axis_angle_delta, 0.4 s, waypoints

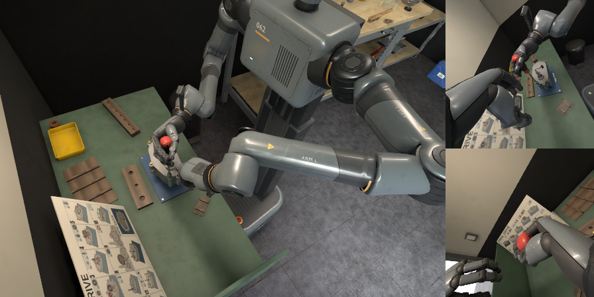R 504 10 1148, 39 92 -1, 86 -36 -36, 0, tips 16 39 122, 24 50 124, 6 52 123, -14 62 121. L 491 140 1164, 0 -1 -100, -22 97 -1, 58, tips 16 -9 124, 27 -84 125, 6 -84 125, -13 -40 67. Base. Camera 698 393 1807, -42 -39 -82, -77 62 10

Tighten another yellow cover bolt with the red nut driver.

right position: 0.9 -0.4 -0.1; rotation: -0.02 -0.05 -1.00 12.6; gripper: 0.0; thumb: 0.0 0.0 0.0; index: 0.0 0.0 0.0; middle: 0.0 0.0 0.0
left position: 0.0 0.0 0.0; gripper: 5.8; thumb: 0.0 0.0 0.0; index: 0.1 0.0 0.0; middle: 0.0 0.0 0.0; ring: 0.0 0.0 0.0
base: 0.0 0.0 0.0
